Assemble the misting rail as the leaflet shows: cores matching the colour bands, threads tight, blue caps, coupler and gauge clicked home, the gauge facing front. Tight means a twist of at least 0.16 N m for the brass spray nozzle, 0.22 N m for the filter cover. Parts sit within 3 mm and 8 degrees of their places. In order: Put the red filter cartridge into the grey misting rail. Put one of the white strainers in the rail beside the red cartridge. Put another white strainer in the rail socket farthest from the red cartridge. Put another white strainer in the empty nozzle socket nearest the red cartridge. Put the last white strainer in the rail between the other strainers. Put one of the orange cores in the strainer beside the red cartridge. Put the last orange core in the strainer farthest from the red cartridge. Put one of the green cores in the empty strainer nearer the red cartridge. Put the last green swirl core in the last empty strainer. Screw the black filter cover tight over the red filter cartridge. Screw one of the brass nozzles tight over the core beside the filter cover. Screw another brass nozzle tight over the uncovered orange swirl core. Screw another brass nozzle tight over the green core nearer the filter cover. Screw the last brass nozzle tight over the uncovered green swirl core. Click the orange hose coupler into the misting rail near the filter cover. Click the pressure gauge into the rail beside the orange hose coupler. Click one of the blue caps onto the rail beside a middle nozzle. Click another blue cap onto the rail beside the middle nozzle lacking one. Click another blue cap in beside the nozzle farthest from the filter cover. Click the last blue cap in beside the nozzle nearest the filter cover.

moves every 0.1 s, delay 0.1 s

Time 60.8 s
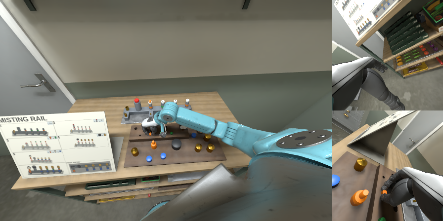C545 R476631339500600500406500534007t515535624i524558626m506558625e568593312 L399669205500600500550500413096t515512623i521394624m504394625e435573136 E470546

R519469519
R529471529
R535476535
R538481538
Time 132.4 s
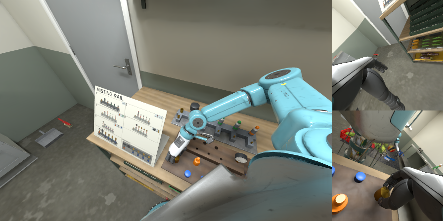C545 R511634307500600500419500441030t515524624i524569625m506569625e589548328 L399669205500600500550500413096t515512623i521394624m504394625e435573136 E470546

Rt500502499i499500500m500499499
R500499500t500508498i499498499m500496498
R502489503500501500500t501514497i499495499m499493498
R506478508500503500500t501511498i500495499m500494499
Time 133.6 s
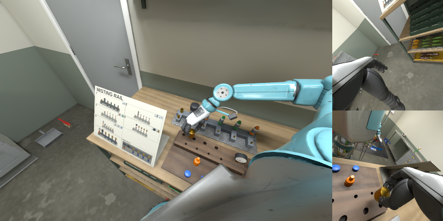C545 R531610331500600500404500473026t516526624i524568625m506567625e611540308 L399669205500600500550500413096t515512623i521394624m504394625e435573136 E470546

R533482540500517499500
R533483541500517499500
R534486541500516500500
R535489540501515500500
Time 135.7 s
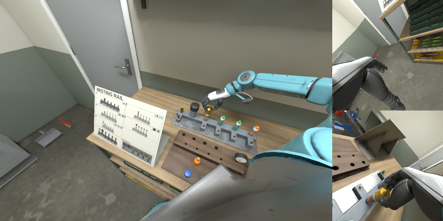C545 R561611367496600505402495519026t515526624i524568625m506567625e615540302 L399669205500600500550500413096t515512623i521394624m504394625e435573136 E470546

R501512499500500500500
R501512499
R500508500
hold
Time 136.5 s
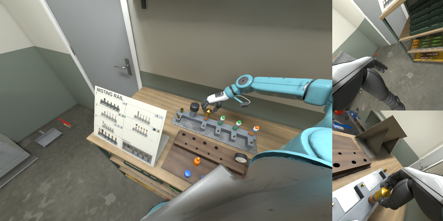C545 R561615367496600506402495519026t515525624i524566625m506566625e614540303 L399669205500600500550500413096t515512623i521394624m504394625e435573137 E470546

R500503501500514499500t502523493i498491498m500491497
R500503501500526499500
R500503501500529500500
R500503501500528500500
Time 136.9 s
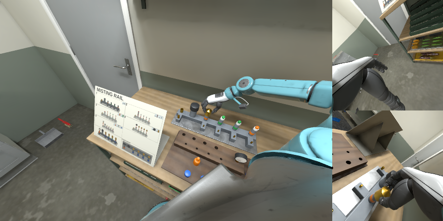C545 R561615367497600506405496532025t515526624i524566625m506566624e616540300 L399669205500600500550500413096t515512623i521394624m504394625e435573137 E470546

R500503501500527500500
R500502501500527500500
R500502501500527500500
R500503501500527500500e501505497 Le500500500
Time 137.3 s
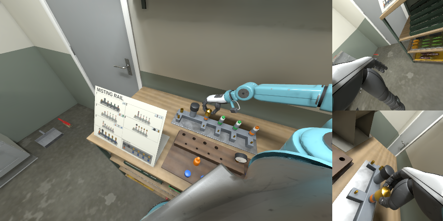C545 R561615367500600507428496570025t515526624i524566625m506566624e619538296 L399669205500600500550500413096t515512623i521394624m504394625e435573137 E470546

R500503501500528500500
R500502501500529500500e499510502 Le500500500
R500502501500532500500
R501502502500541500500
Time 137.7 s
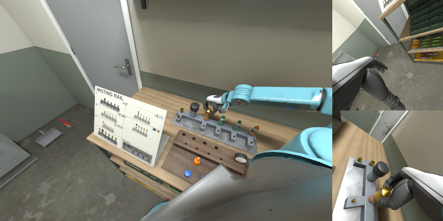C545 R561615367503600506461495592025t514526624i524566625m506566625e619541296 L399669205500600500550500413096t515512623i521394624m504394625e435573137 E470546

R501502502500550500500
R501502502500557500500
R501501502500560499500t504523493
R501501501500561499500e455495550
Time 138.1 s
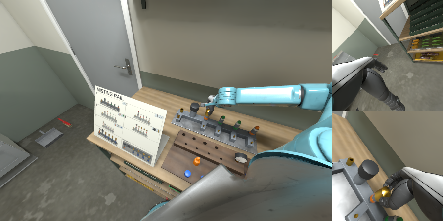C545 R561615367505600503527496596025t514526624i524566625m506566625e612541308 L399669205500600500550500413096t515512623i521394624m504394625e435573137 E470546

R502501501500562498500
R502500501500562498500
R502500501500562499500
R502500500500561499500e467504520
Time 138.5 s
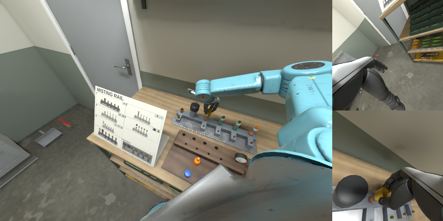C545 R562615367506600497591496541025t515526624i524566625m506566625e594540325 L399670205500600500550500413096t515512623i521394624m504394625e435573137 E470546

R502500500500558499500
R501500500500539499500
R501500500500517499500
hold
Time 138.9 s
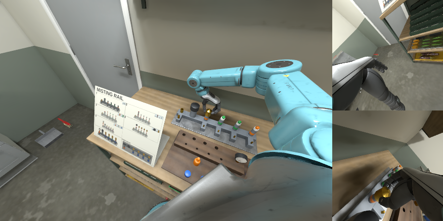C546 R561615367503600494594495467025t515526624i524566625m506566625e583542331 L399669205500600500550500413096t515512623i521394624m504394625e435573136 E470546

hold
Rt503519495i499493498m500493498
R501500499500499500500t501507498i500497499m500497499
R501500499500496500500t500499500i500501500m500501500
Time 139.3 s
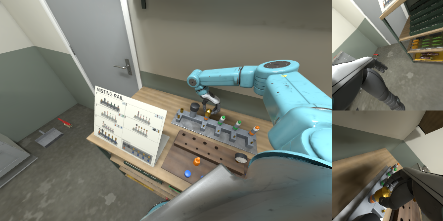C545 R561615367503600494593495464025t515526624i524566625m506566625e582543331 L399669205500600500550500413096t515512623i521394624m504394625e435573136 E470546

R501500500499491500500t500499500i500501500
R501500501499473500500t499499500i500502500m500502500
R500501501499455500500t499499500i500503500m500503500e518492491
R500500500499445501500t499496500i500505500m500505500
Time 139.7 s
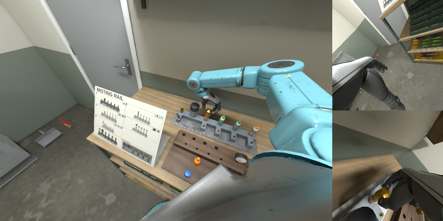C545 R562615367504600493598495482030t516523625i524568625m506568625e584542330 L399669205500600500550500413096t515512623i521394624m504394625e435573136 E470546

R500500499498443501500m500505500
R500500499498443501500
R499500500499444502500i500502500m501502500
R499500500499444502500t501500500
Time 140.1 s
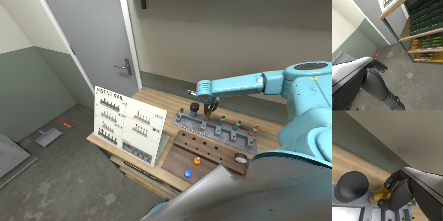C545 R562615367508600496574497567039t515519625i524573625m506573625e597540323 L399669205500600500550500413096t515512623i521394624m504394625e435573136 E470546

R499500499499443502500
R500500499498443503500
R500500499498445504500t500501500
R501499500499453503500
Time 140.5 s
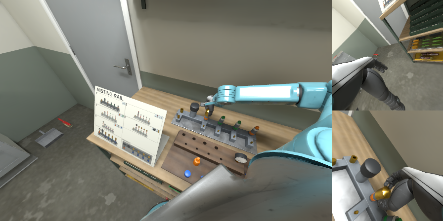C545 R561615367507600499501501600039t515519625i524574625m507573625e613541306 L399669205500600500550500413096t515512623i521394624m504394625e435573137 E470546

R501499501499461503500
R501499501499466503500
R501499501499468503500
R501500501499470502500
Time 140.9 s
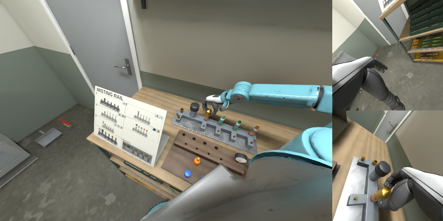C545 R561615366503600500447502585039t515520625i524574625m507573625e618540297 L399670205500600500550500413096t515512623i521394624m504394625e435573136 E470546

R501500501499470502500
R500500501499471502500
R499499500500480502500
R499499500500491501500
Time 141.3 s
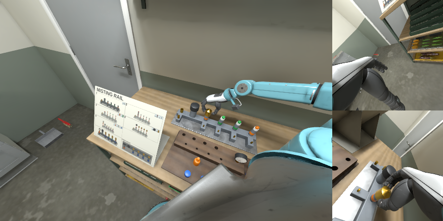C545 R561615367501600500418501557039t515520625i524574625m507573625e617540299 L399669205500600500550500413096t515512623i521394624m504394625e435573136 E470546

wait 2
Rt500502500m500499501
Rt500505500i500496501m500496501
Rt500505500m500495500
R500500499500501500500t500505500m500494500
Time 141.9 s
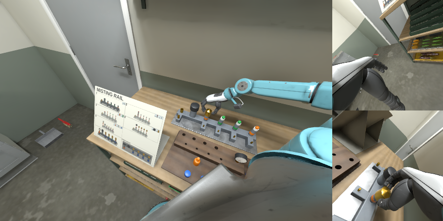C545 R561615367500600500415500553036t515522625i524573625m507573626e617540299 L399669205500600500550500413096t515512623i521394624m504394625e435573136 E470546

Rt499500500i500494500m500494500
R500500500500503500500t500499500i500493500m500499500
R500501500500511500500i500493499
R501501499500520500500t501508498i499498499m500496498
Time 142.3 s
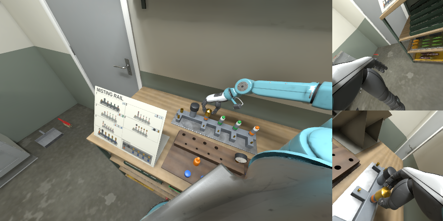C545 R561615367500600500416500554030t515524625i524568626m507568626e617540299 L399669205500600500550500413096t515512623i521394624m504394625e435573136 E470546

R501501499500526500500t502517496i499495498m499491497
R501501500500529500500t502524493i498489496m499487495
R501500500500530500500t502523493i498487496m499486495
R501500500500533500500
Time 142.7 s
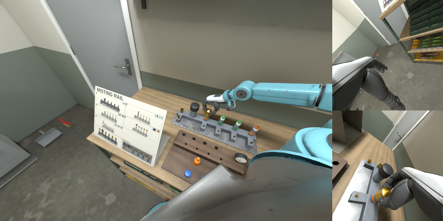C545 R561615367500600500440500580026t515526624i524566625m506568626e618539297 L399670205500600500550500413096t515512623i521394624m504394625e435573137 E470546

R501500500500537500500
R501500500500540500500
R501500500500545500500t501521494
R501500500500551499500
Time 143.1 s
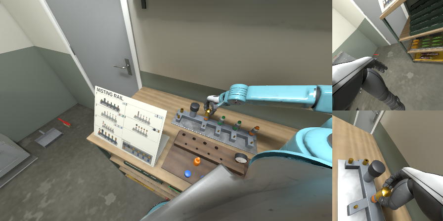C545 R561615367499600500487500599025t515527624i524566625m506568626e617540299 L399670205500600500550500413096t515512623i521394624m504394625e435573136 E470546

R501500500500554499500
R501500499500555499500
R501500499500555500500
R501500499500554500500e464505534
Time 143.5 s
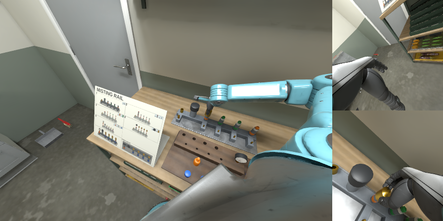C546 R561615367499600500550500587025t515526624i524566625m506567626e607542313 L399670205500600500550500413096t515512623i521394624m504394625e435573136 E470546

R501500498499554499500
R500500498499554499500
R500500498499554500500
R500500498499553500500e475505515
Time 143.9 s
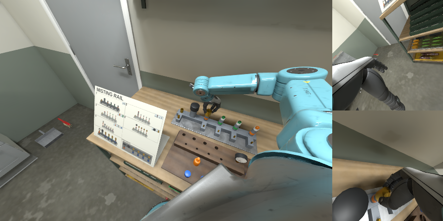C546 R561615367500600501599500516025t516526624i524566625m506567625e593544325 L399669205500600500550500413096t515512623i521394624m504394625e435573136 E470546

R499500498499536500500
R499499498500515500500t499522493i498489497
R499499498500503500500
hold
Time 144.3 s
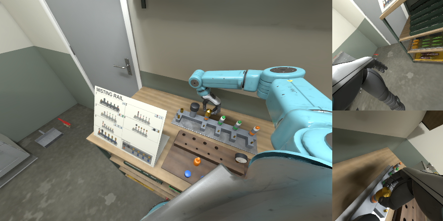C546 R561615367500600500594500465025t516526624i524566625m506567625e586546329 L399669205500600500550500413096t515512623i521394624m504394625e435573136 E470546

Rt499519494i499491497m500489496
Rt500508498i499496499m500495498
Rt500499500i500501500m499500500
R499500498500497501500t500499500m500501500
R499500499500492501500t500499500i500502500m500502500
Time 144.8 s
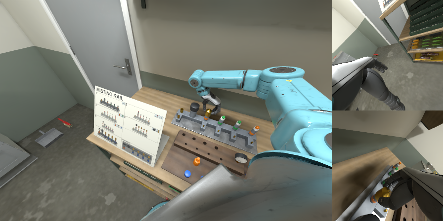C546 R561615367501600500593499464027t516525624i524566625m506568626e586546329 L399669205500600500550500413096t515512623i521394624m504394625e435573136 E470546

R499500499500476501500t499498500i500502500m500502500
R500500500500457500500t499496500i500505500m500505500
R500500500500446500500t499495500i499506500m500505500
R500500500500444500500t499497500
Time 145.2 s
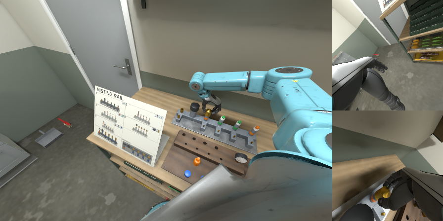C545 R561615367500600500600500497033t516522624i524570626m506570626e591545327 L399669205500600500550500413096t515512623i521394624m504394625e435573136 E470546

R500500500500444501500i500502500
R500500500500443501500
R500500499500443500500i500499500
R500500499500444500500t500501500
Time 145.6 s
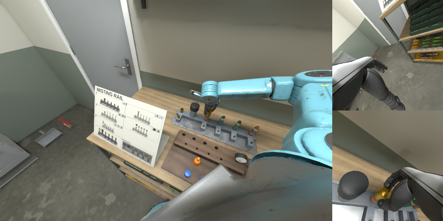C545 R561615367500600500570500571040t515519624i524574626m506574626e604543316 L399669205500600500550500413096t515512623i521394624m504394625e435573136 E470546

R501500500500444501500
R501500500500444501500
R501500500500451501500
R501500501500461501500
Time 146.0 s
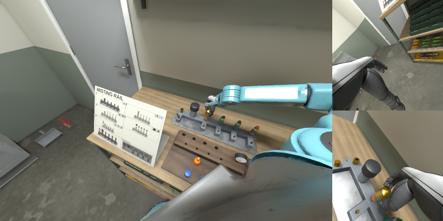C545 R561615366501600499506501600039t515520624i524574626m506574626e616539301 L399669205500600500550500413096t515512623i521394624m504394625e435573136 E470546

R501499502500467502500
R501499502500469501500
R501500501500471501500
R500500501500471500500
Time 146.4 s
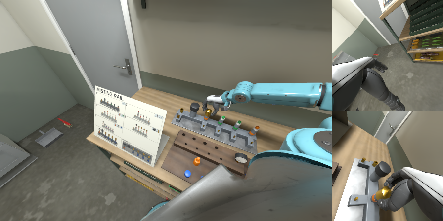C545 R561615366500600499451501587039t515520624i524574626m506574626e618537297 L399669205500600500550500413096t515512623i521394624m504394625e435573136 E470546

R500500501500471500500
R500500501501475501500
R499500500501485501500
R499499499500495500500
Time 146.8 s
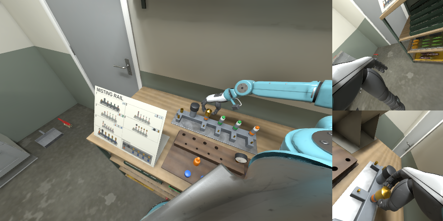C545 R561615367500600500418500557039t515520624i524574626m506574626e617538300 L399669205500600500550500413096t515512623i521394624m504394625e435573136 E470546

hold
R500500500
Rt500504500i500495500m500495500
Rt500505500i500494500m500494500
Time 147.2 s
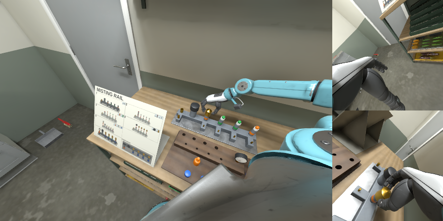C545 R561615367500600500415500553039t515520624i524574626m506574626e617538300 L399669205500600500550500413096t515512623i521394624m504394625e435573136 E470546

Ri500494500
R500500500500501500500t500504500i500494500m500494500
Rt500499500i500494500m500494500
R500500500500501500500t500503499i500498499m500498499
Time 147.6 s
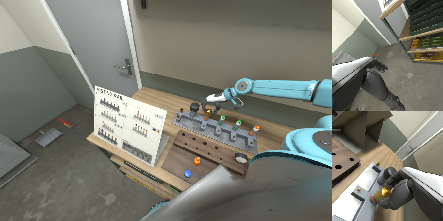C545 R561615367500600500416500554029t515524624i524568626m506569626e617538300 L399669205500600500550500413096t515512623i521394624m504394625e435573136 E470546

R501500499500505500500t501513497i499495498m500495497
R501501499500513500500t502522494i499492497m500492496
R501500499500521500500t502524493i498489497m500489496
R500500500500526500500i498488496m499488495
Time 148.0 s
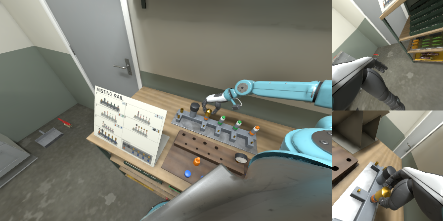C546 R561615367500600500419500558027t515525624i524567625m506568625e617538299 L399669205500600500550500413096t515512623i521394624m504394625e435573136 E470546

R500500500500528500500
R500500500500529500500t503522493
R500500499500531500500m500488496
R500500500500536500500
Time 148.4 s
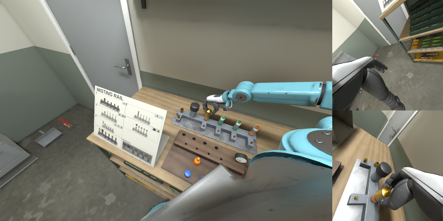C545 R561615366500600500450500586025t514526624i524566625m506567625e618537297 L399669205500600500550500413096t515512623i521394624m504394625e435573136 E470546

R500500500500540500500
R500500500500545500500
R500500500500550500500
R500500500500554500500
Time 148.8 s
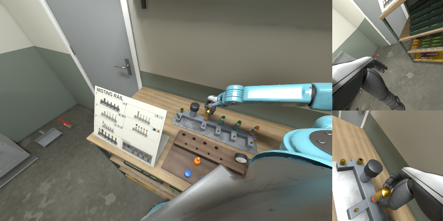C545 R561615367500600500504500600025t515527624i524566625m506567625e615539302 L399669205500600500550500413096t515512623i521394624m504394625e435573136 E470546

R500500500500555500500
R500500500499555499500
R500500500499555499500
R500500499499554499500e467510528
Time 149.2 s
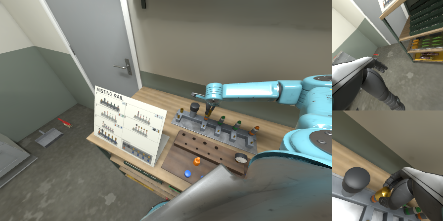C545 R561615367499600500573500568025t515526624i524566625m506567625e604545316 L399669205500600500550500413096t515512623i521394624m504394625e435573136 E470546

R500500499499554500500
R500499499499554500500
R500500499500553499500
R499500499500536499500
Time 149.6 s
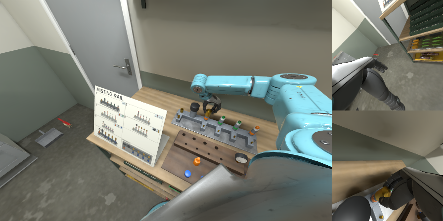C546 R561615367499600500600501496025t515526624i524566625m506567625e591550325 L399669205500600500550500413096t515512623i521394624m504394625e435573136 E470546

R499499499500515500500
hold
R499499499500500500500
hold
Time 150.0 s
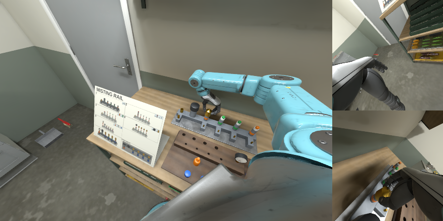C546 R561615367500600500593500464025t516526624i524566625m506567625e587552328 L399669205500600500550500413096t515512623i521394624m504394625e435573136 E470546

Rt502519494i498490497m500490496
Rt501508498i499496499m500496498
R499500499500498500500t500499500i500501500m500501500
R499500499500496500500i500501500
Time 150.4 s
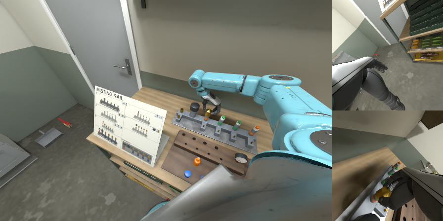C546 R561615367500600500593500463026t516526624i524567625m506567625e587552328 L399669205500600500550500413096t515512623i521394624m504394625e435573136 E470546

R500499499500492500500t499498500i500501500m500502500
R500500500500476501500t499498500i500502500m500502500
R500500500500457501500t499496500i500504500m500505500
R500500500500446500500t499496500i500505500e527487484
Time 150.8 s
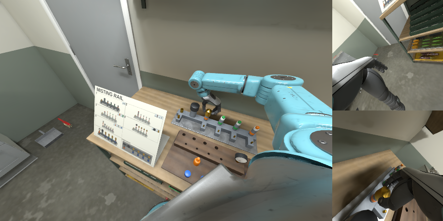C545 R561615367500600500598500479031t516523624i524569625m506569625e589551327 L399669205500600500550500413096t515512623i521394624m504394625e435573136 E470546

R500500500500444500500
R500500500500444500500
R500500499500443500500
R500500500500443501500
